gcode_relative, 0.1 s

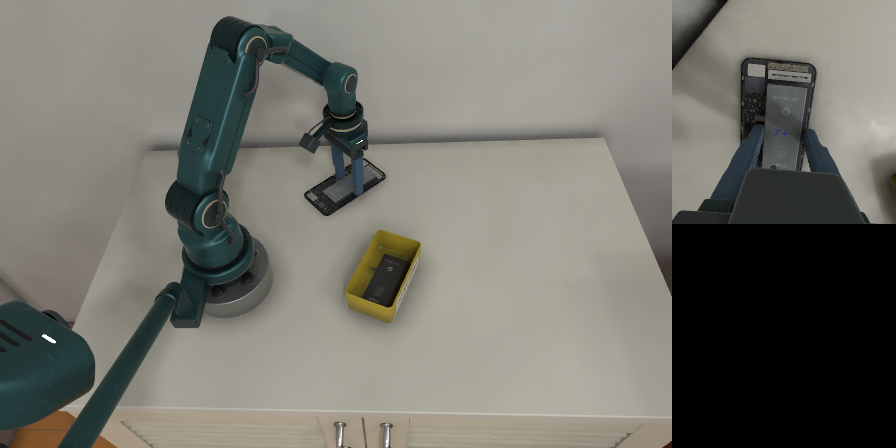R 201 215 23, 0 0 -100, 66 -75 0, 44. Camera 267 -475 732, -9 63 -77, 100 5 -8

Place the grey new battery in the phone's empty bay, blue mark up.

G91 G1 X0.1 Y-0.5 Z-2.1 A0.0 B0.0 C0.0 S38.1
